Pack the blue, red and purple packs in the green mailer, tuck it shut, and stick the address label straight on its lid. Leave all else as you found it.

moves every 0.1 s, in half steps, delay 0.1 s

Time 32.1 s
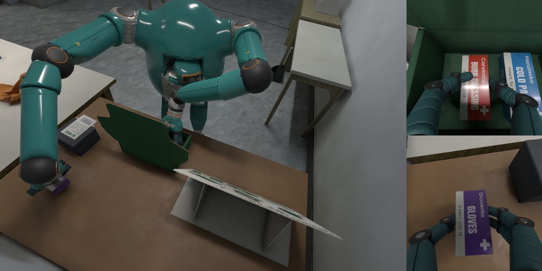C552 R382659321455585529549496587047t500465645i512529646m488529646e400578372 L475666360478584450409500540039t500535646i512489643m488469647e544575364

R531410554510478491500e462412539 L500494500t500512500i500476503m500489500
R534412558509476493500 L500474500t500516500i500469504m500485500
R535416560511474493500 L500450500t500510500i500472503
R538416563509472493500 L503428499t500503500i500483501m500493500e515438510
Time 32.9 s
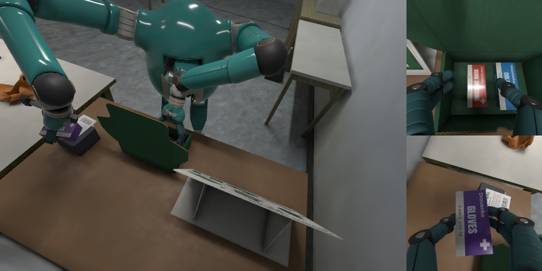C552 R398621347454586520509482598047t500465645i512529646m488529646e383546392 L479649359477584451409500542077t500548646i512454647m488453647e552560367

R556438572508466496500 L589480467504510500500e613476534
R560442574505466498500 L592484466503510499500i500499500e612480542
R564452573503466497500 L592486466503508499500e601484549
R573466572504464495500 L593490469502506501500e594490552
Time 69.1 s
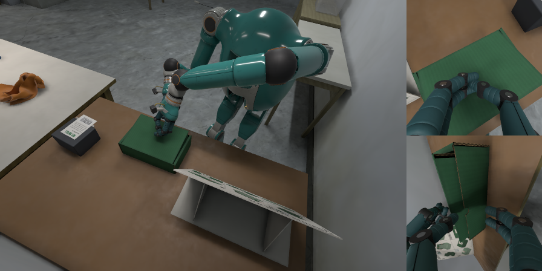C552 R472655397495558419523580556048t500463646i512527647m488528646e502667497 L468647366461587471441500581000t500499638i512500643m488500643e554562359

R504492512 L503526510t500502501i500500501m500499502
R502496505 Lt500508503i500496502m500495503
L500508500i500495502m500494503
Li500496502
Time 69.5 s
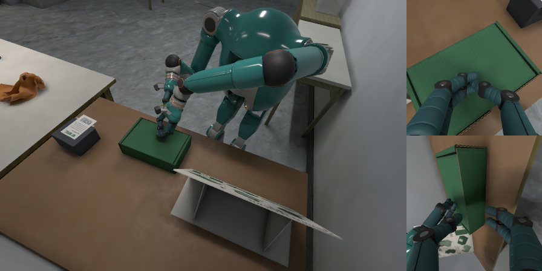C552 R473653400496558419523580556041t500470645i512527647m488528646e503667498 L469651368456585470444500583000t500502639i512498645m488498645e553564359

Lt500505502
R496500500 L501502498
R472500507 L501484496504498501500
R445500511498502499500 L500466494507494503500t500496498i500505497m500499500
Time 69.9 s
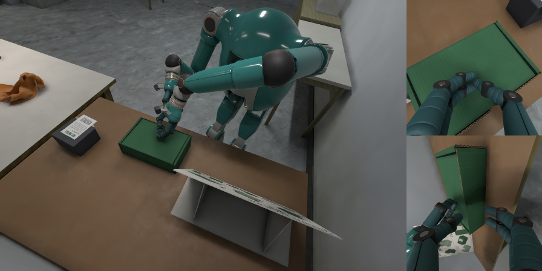C552 R473653400496558419523580556040t500470645i512527647m488528646e502666499 L469651368456585471444500583000t500507641i512495647m488497646e553564359

R419500510e465488502 L499464491518488504500t500483491i500515492m500513493
R402500510497500497500e453484495 L500476487526484505500t500473483i500523486m500523486
R395500505496498494500 L501484479529482507500t500509504i500497502m500497502
R393500505496496494500 L504488474529480507500t500512506
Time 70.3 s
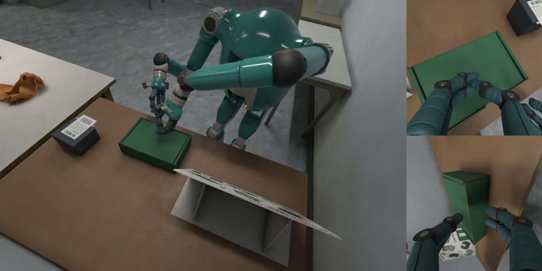C552 R456653402496557418524580554040t500470645i512527647m488528646e494664499 L469645367455587478438488577000t500500638i512500644m488499644e558562355

R393498505495496496500 L505488470529480507500
R393500505493496495500e444470483 L506492468530480505500t500509504
R393502505491496496500e449468477 L504494465529480507500
R393502505490496498500e449466477 L504496465529480507500m500501500
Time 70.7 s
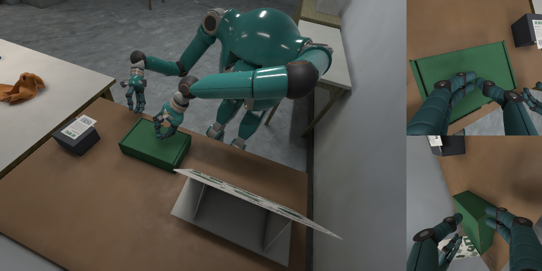C552 R433653403501553415526581552040t500470645i512527647m488528646e480657497 L471642360454588491428469562000t500511644i512495647m488494647e565565348

R393502505488498504500e452466475 L508498469526482505500t500500501
R394504503486502508500e459468474 L506498472522484504500t500501499i500503498m500504498
R400506499485508511500e468472471 L505496476519486505500t500487493i500513493m500514493
R408510493484510515500e475476469 L504498478519488505500t500476485i500522487m500522487
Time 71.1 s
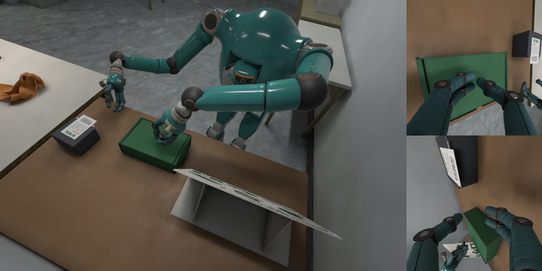C552 R409653404502545411523587544040t500470645i512527647m488528646e470650491 L472641354450587501422455543000t500513644i512495647m488495647e572569343

R432512483486510514500e484484468 L503500480518490504500t500473483i500523486m500523486
R458510476492508510500 L504500482518490504500t500482490i500515492m500515491
R481506482 L504498484516490504500t500490495i500509495m500509495
R496502492499502502500 L502498488514492503500t500508505i500491504m500491504
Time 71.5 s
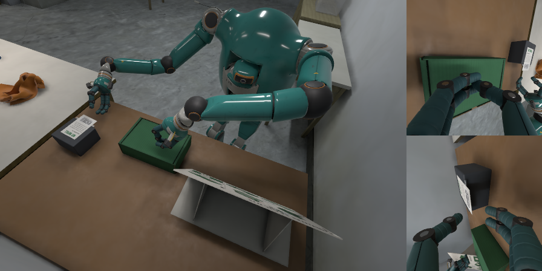C552 R393655401494535407517592534040t500470645i512527647m488528646e465645484 L473641349447584509421447530000t500504640i512504643m488504643e576573340

L500498494508494501500t500508505i500491504m500491504
hold
L500502500500500500500t500504502
Lt500500501
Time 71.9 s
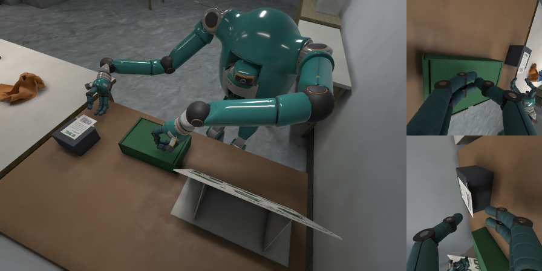C552 R393655400492535407517593533040t500470645i512527647m488528646e465645483 L473641348445583512420444522000t500510644i512496646m488496646e577575339

Rt500504500i500496500m500496500
R497502490497500503500t500505500i500495500m500495500 Lt500498500
R494506481492502505500i500495500 Lt500497500i500501500m500501500
R495506474490502505500t500505500i500495500m500495500
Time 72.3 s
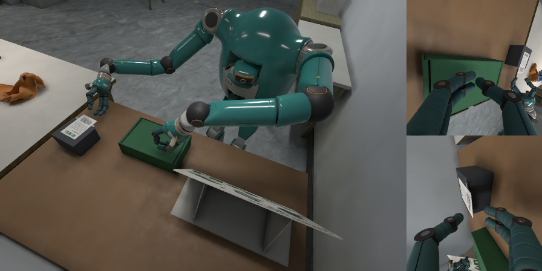C552 R393655399492534406516593533035t500473645i512525647m488526646e465645483 L473641348445583512420444523000t500510645i512495647m488495647e577575339

R493506474490500505500t500505500i500495500m500495500 Lt500497501
R493504474489500507500t500505500i500495500m500495500 Lt500497501
R493504474489500507500t500505500i500495500m500495500 Lt500490495i500510495m500510495
R492504476490500505500t500505500i500495500m500495500 Lt500478487i500519490m500519490
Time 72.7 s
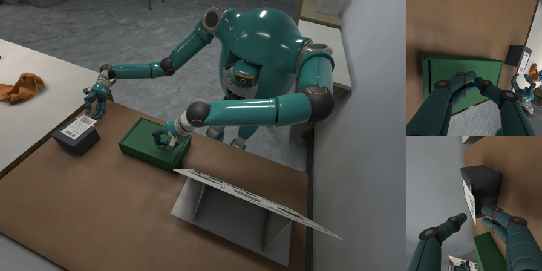C552 R391656393490526404512596525024t500479645i512520647m488520646e466644478 L473641348445583512420444523000t500507646i512495647m488495647e577575339

R493504478492500504500t500505500i500495500m500495500 Lt500476484i500521488m500521488
R497504486495500502500t500505500i500495500m500495500 Lt500477485i500519489m500519489
Rt500505500i500495500m500495500 Lt500484490i500513493m500513493
Rt500505500i500495500m500495500 Lt500491494i500508496m500508496
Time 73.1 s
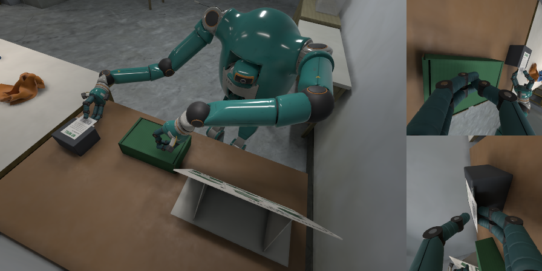C552 R390657389490520402509598519013t500484645i512514647m488515647e465643473 L473641348445583512420444523000t500502643i512500645m488500645e577575339

Rt500505500i500495500m500495500 Lt500497498i500503499m500503499
Rt500505500i500495500m500495500 Lt500503501i500498501m500498501
Rt500505500i500495500m500495500 Lt500503501i500497501m500497501
Rt500505500i500495500m500495500 Lt500502500
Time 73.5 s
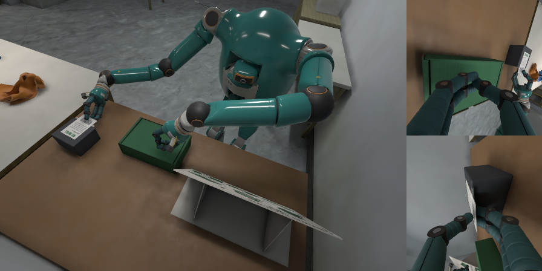C552 R390657389490519402509598519002t500490645i512509647m488509647e465643473 L473641348445583512420444523000t500505644i512499646m488499646e577575339

Rt500506497i500495498m500495498
Rt500518490i500486493m500486493
Rt500528480i500477486m500478486
R502496501t500530478i500476485m500476485
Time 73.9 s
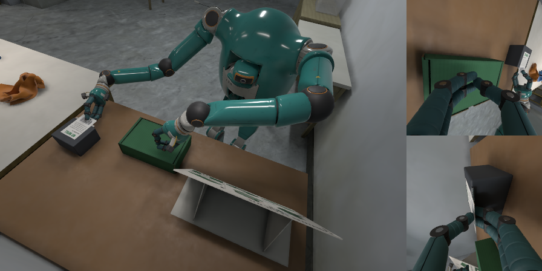C552 R390657389490519402509598519000t500493645i512506647m488507647e465643473 L473641348445583512420444523000t500507644i512497646m488497646e577575339

R503480503t500530479i500476485m500476486
R506462507t500529480i500476486 Lt500499500
R522438500501498498500t500528481i500473484m500477487e507510509 Li500501500m500501500
R544440491506494496500i500474485e512514509
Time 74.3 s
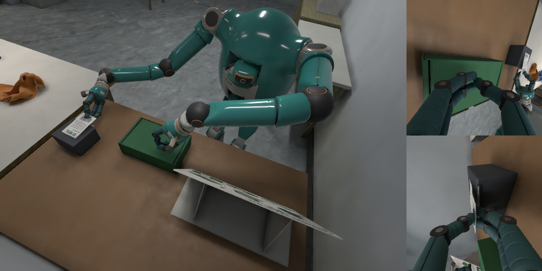C552 R390652389490519402509598518000t500495644i512506646m488505645e465643475 L473641348445583512420444523000t500507644i512497646m488497646e577575339

R567446480508494496500e520522510
R586460477510492495500e525526512 Lt500499500
R595468476511494493500e526526510
R595472474514496492500e524522505
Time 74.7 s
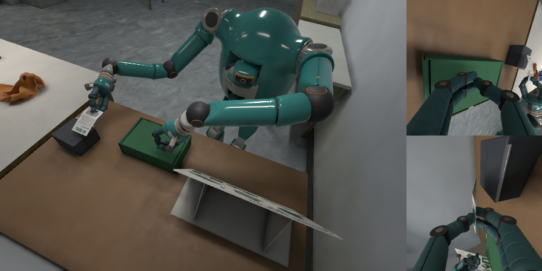C552 R404641386495526403511596525000t500495644i512506646m488505645e470648477 L473641348445583512420444523000t500506644i512497646m488497646e577575339

R597476475517498494500e520516499 L500498500t500498500i500501499m500501499
R597476475519498494500e515510493
R599478475520498493500e511504487
R598480477522500491500e506500479 Lt500499500
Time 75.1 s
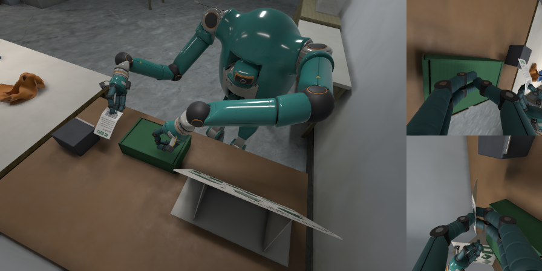C552 R426635380497538407515592537000t500495644i512506646m488505645e474652477 L473641348445583512420444523000t500506644i512497646m488497646e578575339

R598480477523500489500e501494468
R599482475526498488500e498488459
R589486478525496490500e498482454
R575494481523496489500
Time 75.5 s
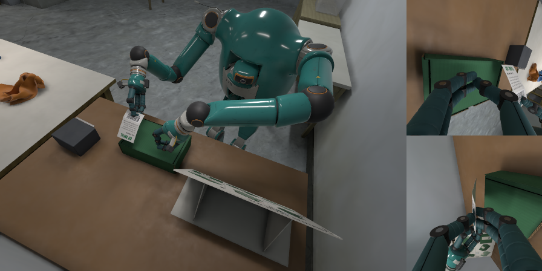C552 R448632375501554416522582553000t500495644i512506646m488505645e475651471 L473641348445583512420444523000t500506644i512497646m488497646e578575339

R557508485519498490500
R537518488513498494500
R519514494
hold
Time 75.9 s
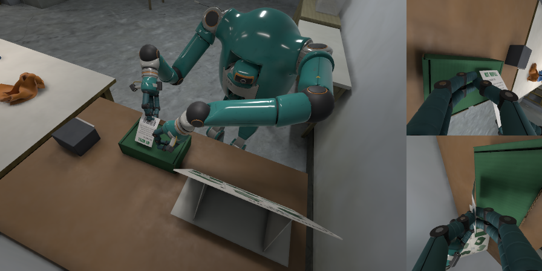C552 R461633371506565424526572564000t500495644i512506646m488505645e476649464 L473641348445583512420444523000t500506644i512497646m488497646e577575339

hold
hold
R497508497501496503500
R494516493502492505500 L497502501
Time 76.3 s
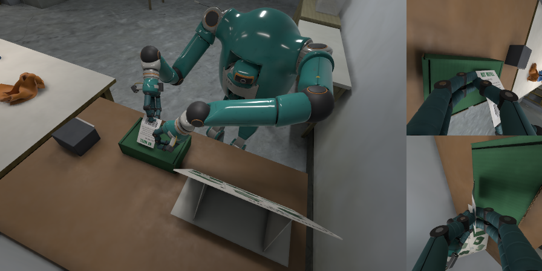C552 R462634371506565424526572564000t500495644i512506646m488505645e476649464 L473641348445583512420444523000t500506644i512497646m488497646e577575339

R497522497502494505500 L476506512
R500528504501496503500 L452512527
R503532514 L436516534
R507532522 L431516536
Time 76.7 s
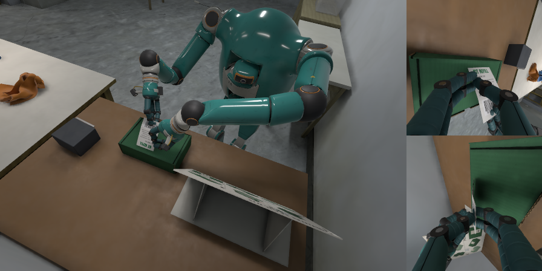C552 R462638371508567426520572567000t500495644i512506646m488505645e476650466 L468642350445583512420444523000t500506644i512497646m488497646e572577341

R509534521e522524527 L440518535
R508536518e522524526 L452520531
R506538513e519520524 L469524527
R504534508e516514519 L481526521
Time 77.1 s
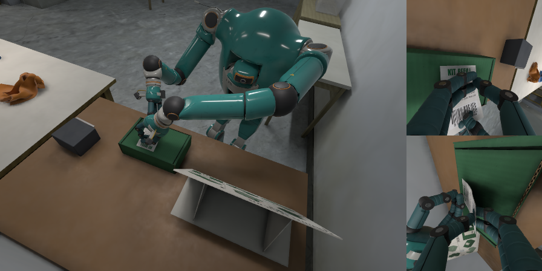C552 R463646375508567426520572567000t500495644i512506646m488505645e480655472 L455646358446583513420444523000t500506644i512497646m488497646e559582350

R501518503 L493526512
L499524508
L500516504
hold
